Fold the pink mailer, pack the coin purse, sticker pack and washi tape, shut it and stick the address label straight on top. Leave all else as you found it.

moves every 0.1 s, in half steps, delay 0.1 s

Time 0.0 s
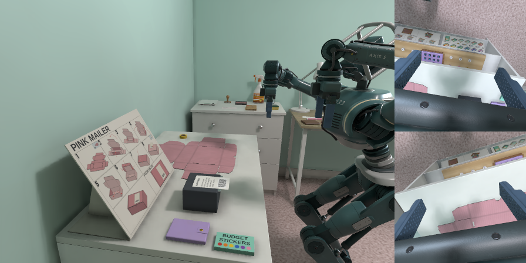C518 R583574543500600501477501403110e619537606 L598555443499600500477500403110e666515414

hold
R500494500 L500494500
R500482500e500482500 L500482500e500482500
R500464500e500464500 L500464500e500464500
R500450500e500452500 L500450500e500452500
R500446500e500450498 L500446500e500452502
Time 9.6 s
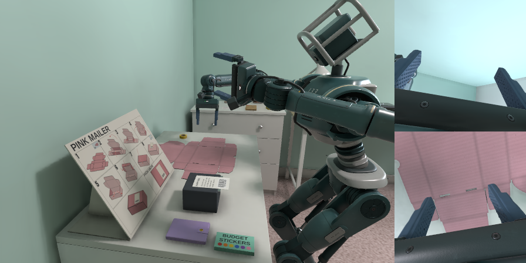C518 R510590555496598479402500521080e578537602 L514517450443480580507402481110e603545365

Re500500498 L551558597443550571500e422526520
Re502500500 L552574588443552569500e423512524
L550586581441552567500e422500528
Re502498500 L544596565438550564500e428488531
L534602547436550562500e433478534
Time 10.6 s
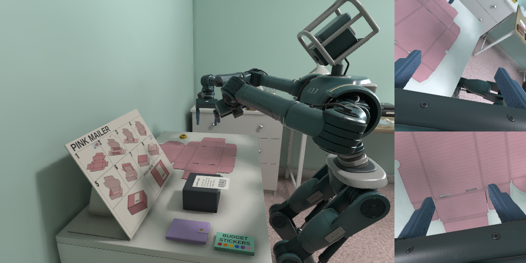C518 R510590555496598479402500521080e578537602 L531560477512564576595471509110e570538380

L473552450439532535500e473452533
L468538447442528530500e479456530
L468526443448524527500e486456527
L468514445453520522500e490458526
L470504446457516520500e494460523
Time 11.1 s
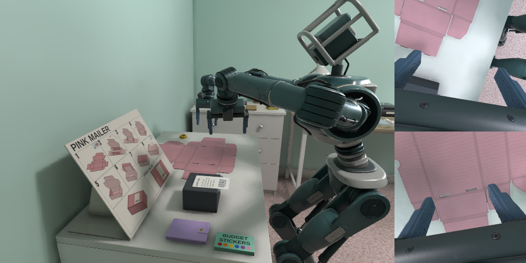C518 R510590555496598479402500521080e578537602 L524572464504595532599499490110e565527387

L474496454462512515500e495470519
L479492461469508511500e497474517
L482494469477506508500e498480513
L488494478483504507500
L494496487490502504500
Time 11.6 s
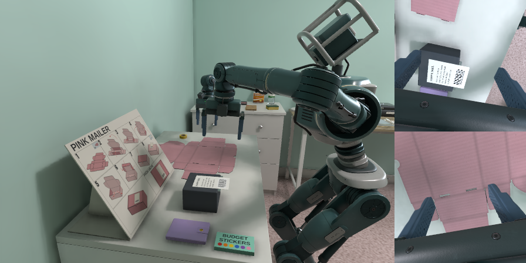C518 R510590555496598479402500521080e578537602 L518571453495600504598505480110e564521391

hold
hold
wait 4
L500500502
hold
hold
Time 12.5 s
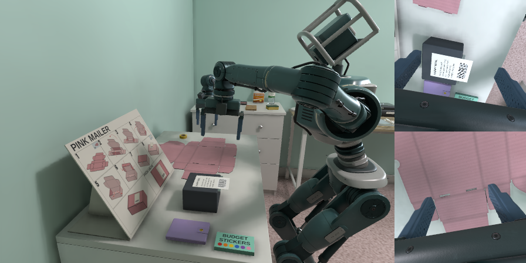C518 R510590555496598479402500521080e578537602 L517570453494600502598506479110e564520392

hold
L504502534500502500470
L504506570
L506510605
L506516619e454476587
L509522620
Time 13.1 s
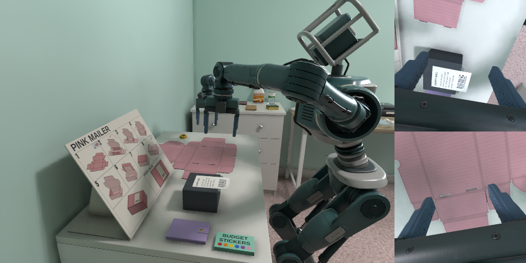C518 R510590555496598479402500521080e578537602 L518572468494600501597506478082e556517405

L509528620
L508532616
L506536615
L507546610e475510602
L506556605
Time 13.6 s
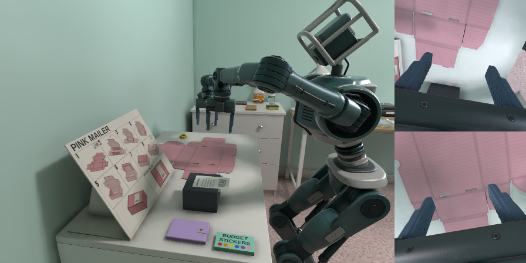C518 R510590555496598479402500521080e578537602 L520580499494600501598506479080e547517431

L506556584
L505546562
L502526532
L498510511500502502500
hold
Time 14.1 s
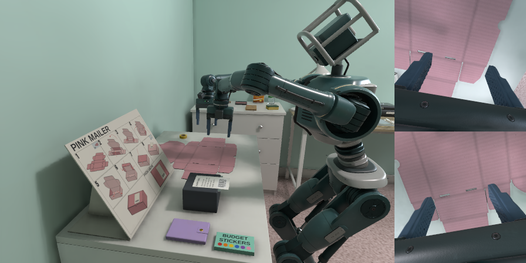C518 R510590555496598479402500521080e578537602 L521590516494600501598506479080e544522445

hold
hold
hold
L500498498
hold
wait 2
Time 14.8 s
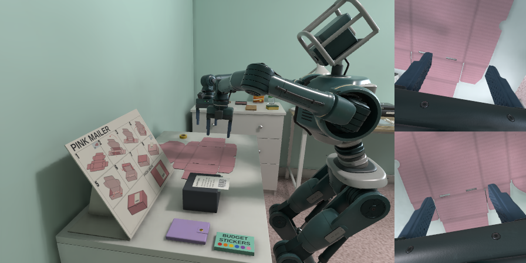C518 R510590555496598479402500521080e578537602 L521590515494600501597506478080e544522444

R503506538504500497500 L465502459499498496500
R505516578507500495500 L427508419499498494500
R508532606513498494500 L402520389498498490500
R511544610515498491500 L399532388498500490500
R510554602514498489500 L409544398498498488500
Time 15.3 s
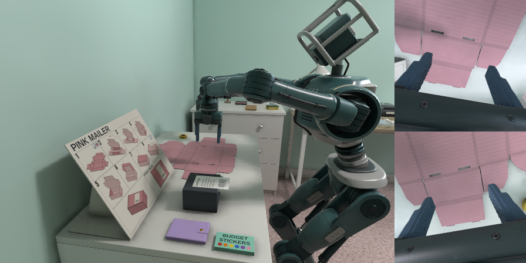C518 R512596574500599487402503520080e582539606 L503594496500600500598500479080e543528433

R508562580514498489500 L424556416496498490500
R505572554515498491500 L447566440496498490500
R502574532513498492500 L467572461498498490500
R500574514509500494500 L485576482499500494500
R501570504 L495578495e494536513
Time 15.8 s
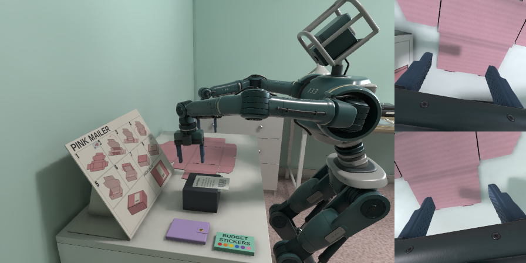C518 R513614587508600498402509519080e580546605 L491611481509600499598491480080e540541433

R502554502 L502560502
R506534499 L506536501
R523516494 L523516494
R545508490 L545506488
R569508486 L566506484
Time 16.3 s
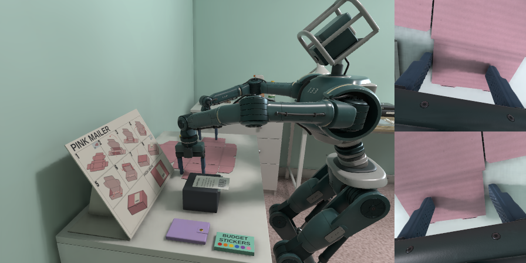C518 R517621586507600499402507520081e583549608 L494620480507600499598493480081e540543430

R580506484 L578504484
R584506483 L584504483
R584506483 L584504483499500494500
R584506483 L582504482e514480463
R584506483499500494500e546492529 L580504482e514482465
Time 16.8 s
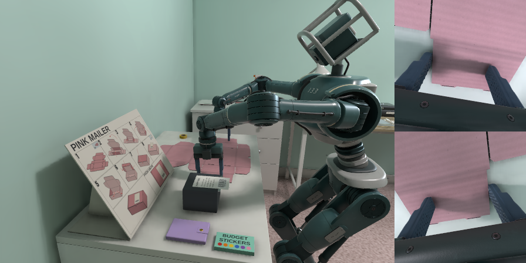C518 R536621582506600499402506520081e596547619 L514620477506600499598494480081e544538417

R575506487 L572504483
R559500488497500494500 L557498490499500496500
R529478483489500498500 L532476507500500500500
R505456473482500501470 L513450526501500506500
R488460453473502507500 L520444555502500514500
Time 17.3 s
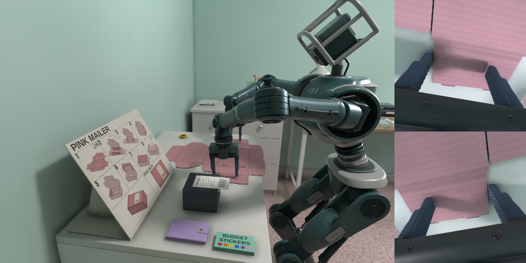C518 R546617578505600493402507519080e604546623 L525615477505600499598495480080e547533412

R485484436467502510500 L542458580503500518500
R484500418466502512500 L570468601503500518500e489458575
R481502404466502512500 L588474609505500517500
R480504386466502512500e471516483 L600482598505500519500
R478504374466500512500e462516478 L603488580505500519500
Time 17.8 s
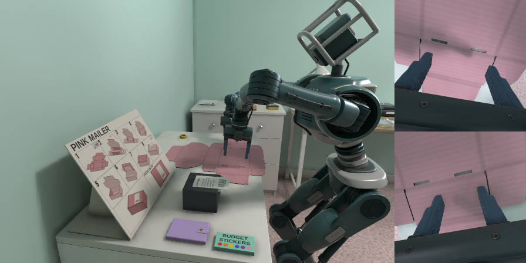C518 R542616556495593464402503520051e601549622 L543607501488599502597512480080e544523431

R479506368468500512500 L599502546506500521500
R483508377471502509500 L590518515506500525500
R487516415483502507500 L574534495506498523500
R492524457 L559542490505498519500
R495526485 L533530492
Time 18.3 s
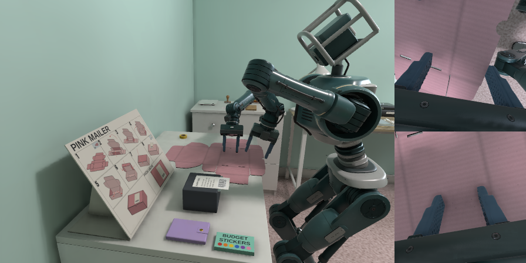C518 R538619530489584447402500520051e591555615 L565612506468595506593532481080e546520452

R499522494 L512512498503500504500
R500514498
hold
hold
hold
hold
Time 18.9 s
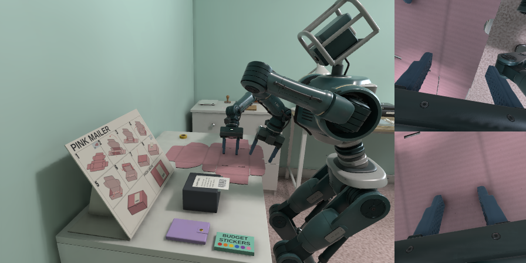C518 R538620530489584447402499520051e591556615 L566614506467594508592534481080e546521453

L496502501498500500500
hold
hold
hold
L494518503500498500500
R500512498 L489536506
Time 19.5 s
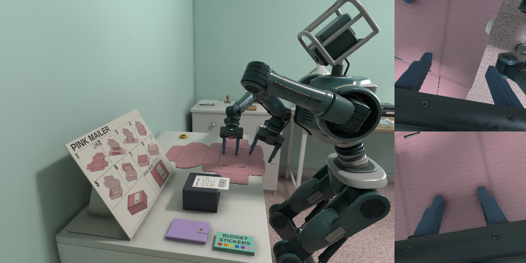C518 R538620530489584447402500520051e591556615 L566614506466594507592534481080e545522454

L487534506
L485518505
L484504503
L480496503
L484486503
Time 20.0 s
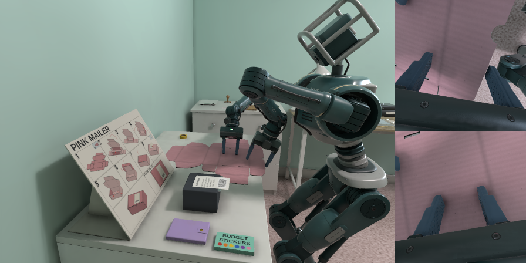C518 R538620530489584447402500520051e591556615 L562619507466594506592534482080e544525454

L488476502e506476489
L489468504502498502500
L485464505503498506500
L481462507503500508500
L477460508502500510484
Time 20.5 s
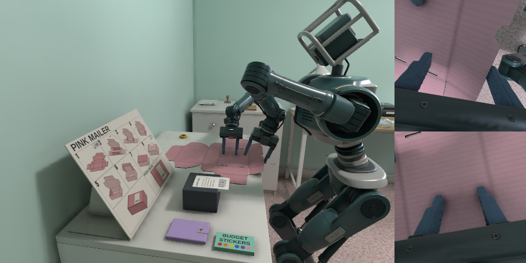C518 R537620530488584447402499520050e591556615 L560613507465594506592535482081e546519451

L479470508504498510500
L481482507503498508473
L481498505500498498500
L479508506498500488476
L479520506496500476500
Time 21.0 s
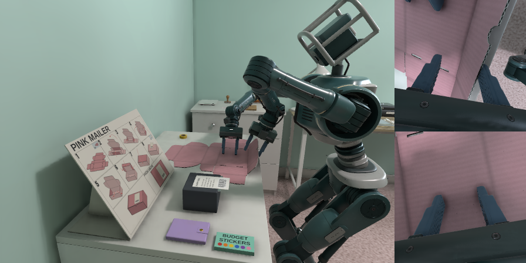C518 R537620530488584447402499520050e591556615 L557608508464593507591537482047e546518449

L480526503495498470477
L486526502495498468500
L494524501495500468480
L504516499495500468500
L508508499495500470488
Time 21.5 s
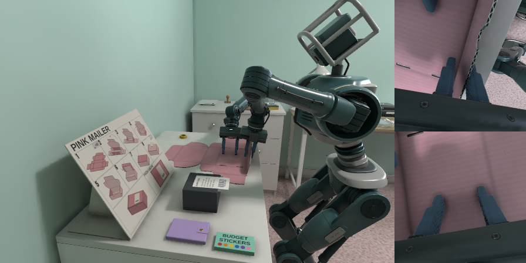C518 R537620530488584447402499520050e591556615 L554614509489599502598511481007e543527443

L506506499497500482500e495514495
L506508499
L504508499499498496500
L504510497
hold
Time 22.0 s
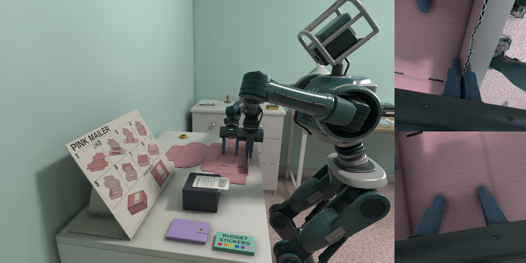C518 R537620530488584446402499520050e591556615 L554614509499600501598501481003e542528442

hold
R510490523498500498460
R520466547494500501460
R528440570490500504460
R540434578489500504464
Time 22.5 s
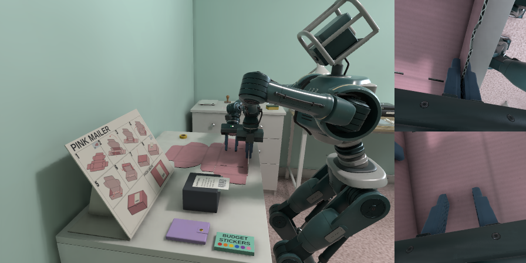C518 R541614538488581443402500520027e600554621 L554614509499600501598501481003e542528442

R555436582488500502500
R571442581488500502500
R586458572490498502500
R593478559492498501500
R597500544
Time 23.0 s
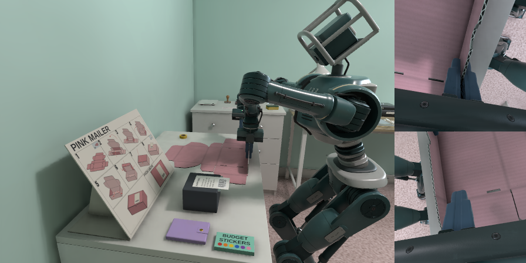C518 R560601557486575435402499520000e631551631 L554614509499600501598501481003e542528442

R590518527498500498500
R556546509
R514564498
R478550502
R460522513
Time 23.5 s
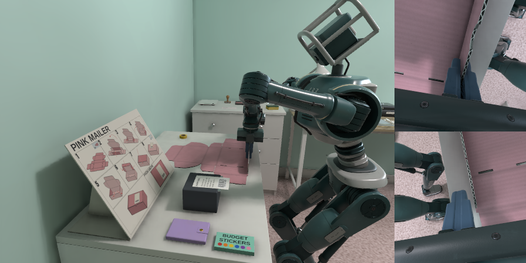C518 R570611560486574435402500520000e642552631 L554614509499600501598501481003e542528442

R449504513
R446500505
R446500491e447502499
R450500478e442498496 L506510497
R457500465
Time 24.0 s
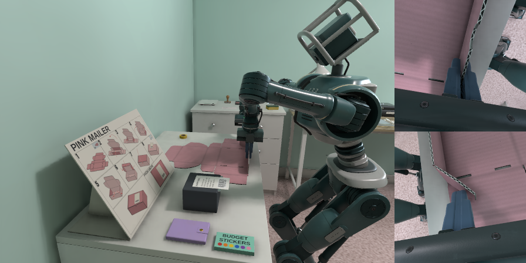C518 R557612560486574435402500520000e629553630 L554614509499600501598501482003e542528442

R466500457
R478500453
R490500453
R504500453
R512500453
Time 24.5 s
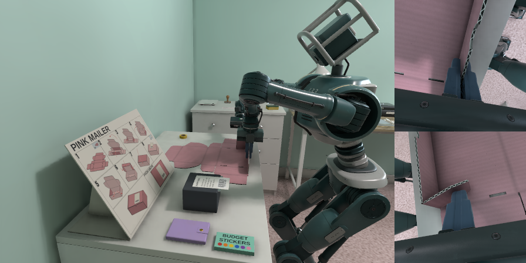C518 R553612548486575435402500520000e618554628 L554614509499600501598501482003e542528442

R521500460
R527500467
R519500480
R507494495
R496466515498502500500
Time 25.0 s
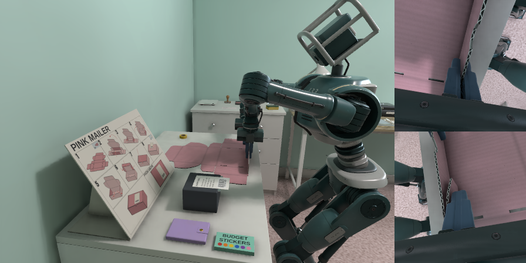C518 R557611541486575435402500521000e617554628 L554614509499600501598501481003e542528442

R489436530498504500500 L502510498
R475430545498506500500 L490508502
R457442556498508500500 L474506504500500498500
R434466564498510500500 L451504511
R414482568498510500500e473492495 L439500513500498502500
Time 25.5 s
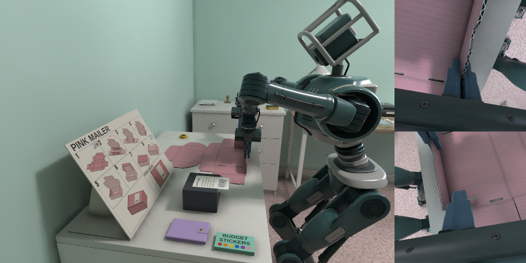C518 R549597553481573435404499527000e622550629 L550614510499600500598501481003e542529442

R396492569498508500500 L433498514500498502500
R386494570498508500500 L436494515501500504500
R387498572498510500500 L440494515
R393504573498510500500 L449492513501500504500
R398522581498510500500 L471478507502498512500
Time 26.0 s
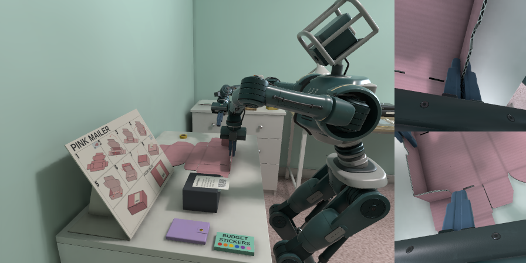C518 R521596572476572435406500534000e607551624 L534613513497600501598503482003e541531443

R408544581498510502500 L492460501503500520500e511456496
R431570559498510502500 L504446499504500524500
R456586530498510500500 L506446499504500524500
R477592508500510500500e481534483 L506454499506500521500
R489582496 L504466499505500517500
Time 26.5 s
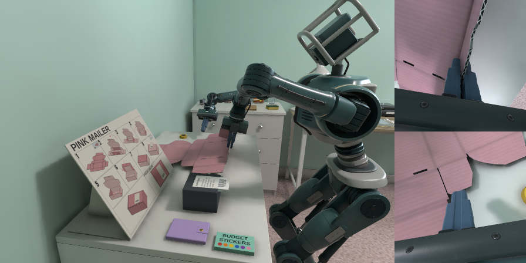C518 R505612584471571436409500541000e595559617 L533601513477597505596524483003e545520442

R493552481500504502500 L502480500
R493524469
R492506463
R492500463 L500506500500500498500
R493498471 L498524500498500488500
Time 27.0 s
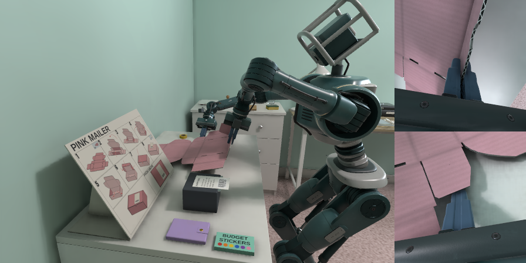C518 R503619577469571436410499543000e593562615 L534599513473596505595527483003e546518441

R495494481500498500512 L496546503496502476500
R496488487500494500500 L494558503495502470500
R496482489500488500523 L496558503495502470500
R496476487500484500500 L496550503496500474500
R497474482500482500517 L496540501495500481500
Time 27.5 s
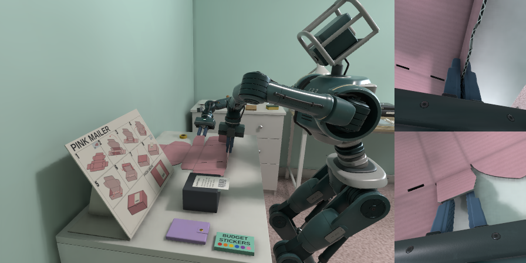C518 R502616573474571434407499536024e589561613 L532612514496600502598505482003e542530443

R495472470506478497500 L498532500
R493474459511478496500 L500524500497498496500
R489482447517482495500 L502520500
R487498446521488494500
R487514445525494494500
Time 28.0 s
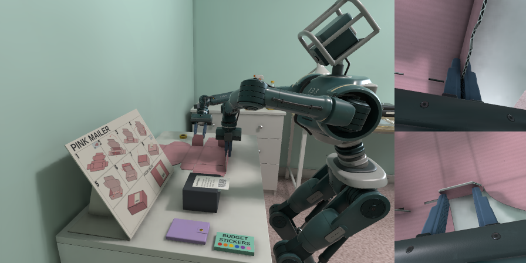C518 R500611563487579440402500521036e580557605 L532614514500600500598500482003e541533445

R489528449527498493500
R491534461526500496500
R493536473524500496500
R493530485518500497500
R497522492511500496500
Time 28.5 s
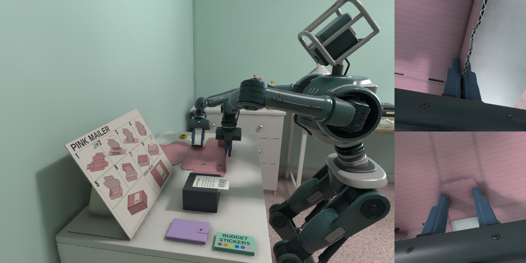C518 R498618553491590458402499519036e574554597 L532614514500600500598500482003e541533445

R498512498
R498506500502500500500
hold
hold
R495488505508500497540
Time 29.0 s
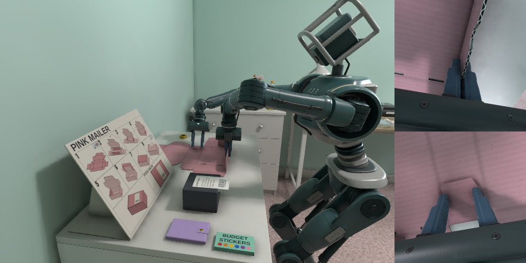C518 R498619553492591460402499519036e573554595 L532614514500600500598500482003e541533445

R492472514515498495540
R497460529522498496540e492454489 Le499508504
R506464544526498496540
R507474550528500495500
R508488543527500493514
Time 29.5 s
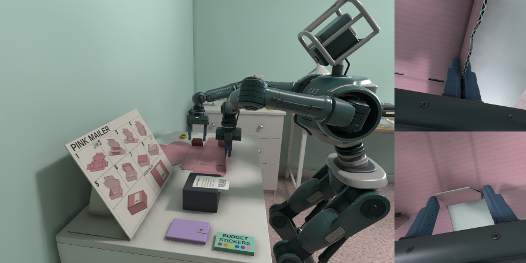C518 R498611561495598478402499518075e572545593 L532614514500600500598500482003e541533445

R507494527523500494500
R508492509518500497500
R516492497510500498500
R523492494
R526496496
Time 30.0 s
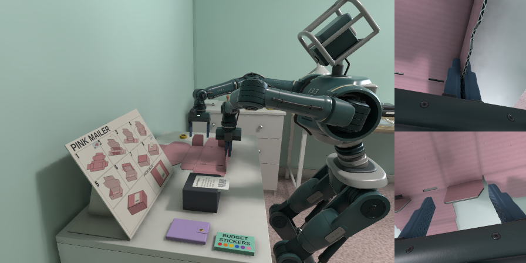C518 R502608564498600492402499518080e572540594 L532614514500600500598500482003e541533445

R526496496
R526492496
R530490495
R534492494
R537494494499498496495
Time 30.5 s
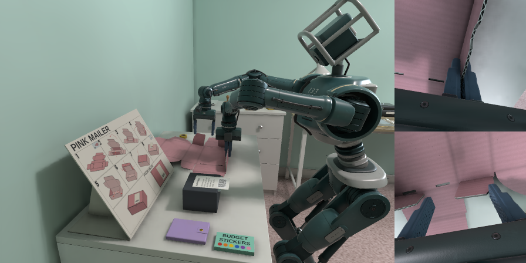C518 R508604563496600492402497519081e577536600 L532614514500600500598500481003e541533445

R541498493
R541502493499500494485
R539510493
R535516494499500492479
R532522495
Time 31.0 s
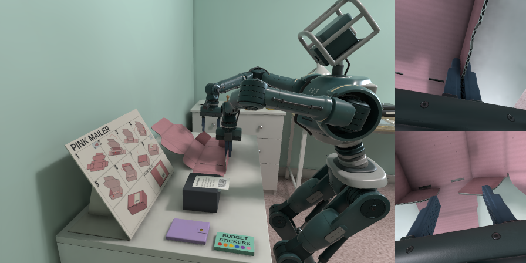C518 R517602561495600492402497518055e582534605 L532614514500600500598500481003e541533445

R528524495501500492481
R526526498
R522528498499500496486
R518528499
R514526500499500496491
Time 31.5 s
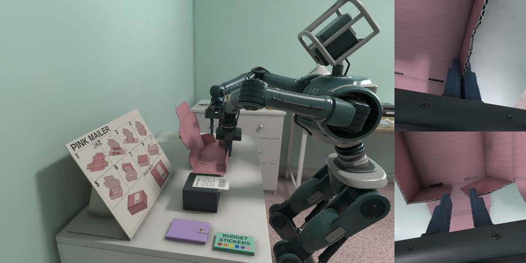C518 R523605560496600492402498518026e584534607 L532614514500600500598500481003e541533445

R510526500
R508522499
R504520501
R498516502
hold
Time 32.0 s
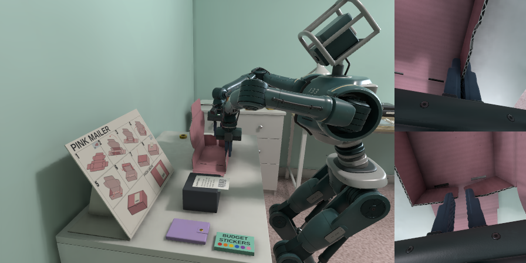C518 R525607559497600492402499518018e584535608 L532614514500600500598500481003e541533445

hold
R497512505500502498500 L497494492511500496515
L493466483525500494500
R498512502500502498500 L490434463541500491500
L488422445551502489500e526500345
L487440427559502488500
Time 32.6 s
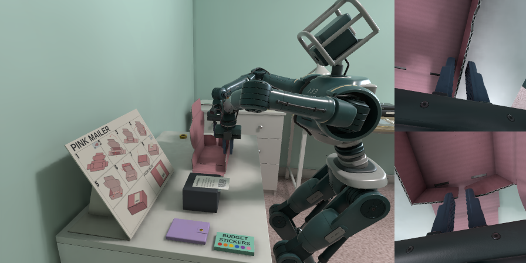C518 R525607560498600491402499519018e584535608 L531605509504598521598500480018e543533422

L494468416560500485482
L509498411558500486500
L519520422551500489500
L517548456529500493500
L503564491510500496500
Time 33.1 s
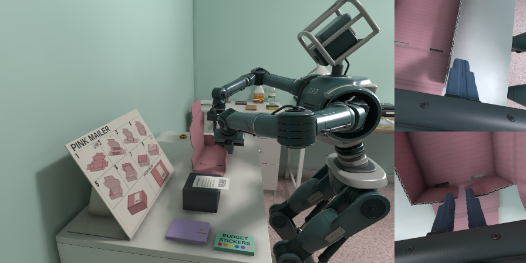C518 R525607560498600492402499519018e584535608 L532602488513575565598501480000e561549387

L477550508
L456524506500500500500
L448508507e480502524
L450502517e475498531
Re497496496 L457502532
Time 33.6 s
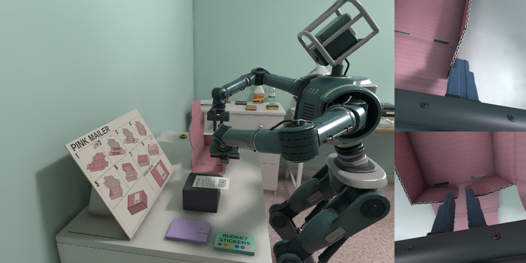C518 R525607560497600492402499519018e584535608 L525610489514574566598500480000e556552393

L463500543
L476500551
L487502555
L499502553
L509502549
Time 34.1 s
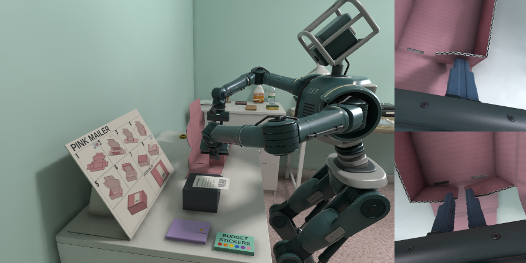C518 R525607560497600492402499520018e584534608 L518610501514574566598500480000e549553404

L520500543
L531500537
L537500526
L538502520
L524502510
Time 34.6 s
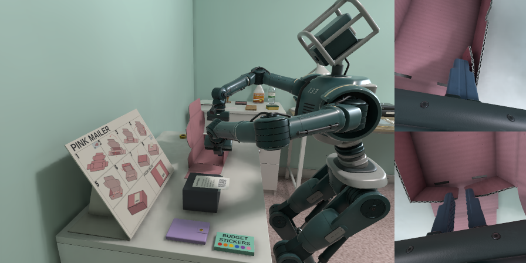C518 R525607560497600492402499519018e584534608 L525610510513574566598500480000e547551408

L506502499
L474498466492500501500
L448494434484500503500
L431494417482500503500e508480478
L427498417482500503500e508480486
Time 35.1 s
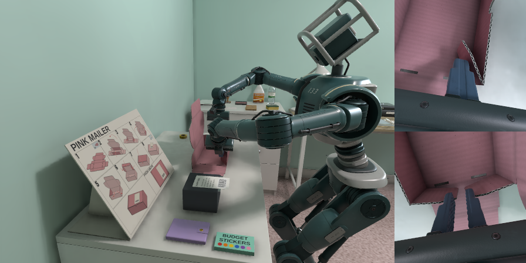C518 R525607560497600492402499519018e584534608 L520609502512579561598500480000e548549404

L422502424482500503500
L416502437482500503500
L407504457484500503500
L399506479488500502500
L406508508506500499500
